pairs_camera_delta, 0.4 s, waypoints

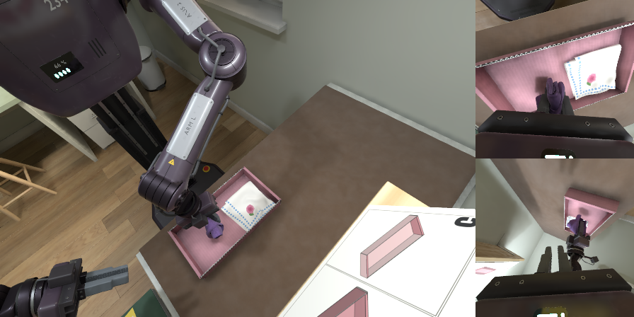R -240 242 461, 89 -6 46, -45 -27 85, 12. L -74 191 678, 40 52 76, 85 -52 -9, 15. Base. Camera 736, -14 -52 -84

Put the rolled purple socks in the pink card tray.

R: position x=+0 y=+0 z=+0 | L: position x=-1 y=+9 z=+14 rotation rx=+1.8 ry=+3.3 rz=-2.1 grip=-4 | base forward=+0 left=+0 turn_left=+0.0
